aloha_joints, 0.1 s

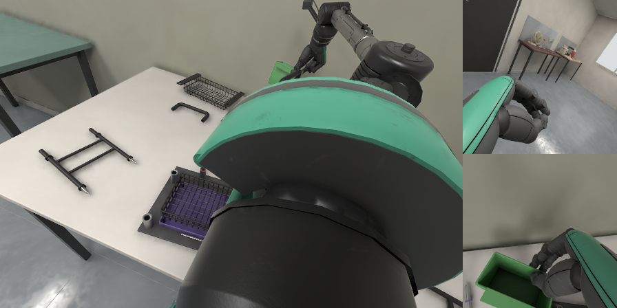R joints 85 117 -72 50 81 -72 64, 106 -888 230, 37 5 -93, -49 -84 -24, 0, tips 15 39 124, 24 52 125, 6 53 125, -10 40 59, -21 39 54. L joints 7 13 26 139 9 -60 75, 514 390 259, 89 -27 -37, -35 -92 -19, 0, tips 16 -45 121, 24 -54 125, 6 -52 124, -9 -40 58, -21 -37 54. Torso joints 197. Base. Head -69 41. Camera 108 -79 487, 15 -70 -70, -92 -36 17
[0.117, 0.227, 0.457, 2.421, 0.163, -1.055, 1.312, 0.00, 0.016, -0.045, 0.121, 0.024, -0.054, 0.125, 0.006, -0.052, 0.124, -0.009, -0.040, 0.058, -0.021, -0.037, 0.054, 1.485, 2.034, -1.259, 0.875, 1.417, -1.260, 1.112, 0.00, 0.015, 0.039, 0.124, 0.024, 0.052, 0.125, 0.006, 0.053, 0.125, -0.010, 0.040, 0.059, -0.021, 0.039, 0.054, 0.197, 0.000, 0.000, 0.000, -1.202, 0.720]

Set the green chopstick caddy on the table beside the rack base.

[0.117, 0.228, 0.458, 2.421, 0.164, -1.055, 1.312, 0.00, 0.016, -0.048, 0.120, 0.023, -0.053, 0.125, 0.005, -0.050, 0.123, -0.010, -0.041, 0.058, -0.020, -0.037, 0.054, 1.454, 1.981, -1.148, 0.855, 1.416, -1.286, 0.970, 0.00, 0.016, 0.053, 0.118, 0.022, 0.046, 0.122, 0.005, 0.047, 0.121, -0.010, 0.040, 0.059, -0.020, 0.038, 0.054, 0.197, 0.000, 0.000, 0.000, -1.202, 0.720]
